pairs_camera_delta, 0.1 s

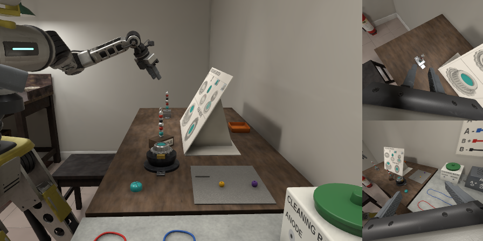R -199 -46 285, 71 21 68, 67 12 -74, 110. L -121 -214 1253, 42 68 61, 69 20 -69, 30. Base. Camera 346, 0 -96 -27

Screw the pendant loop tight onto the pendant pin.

done
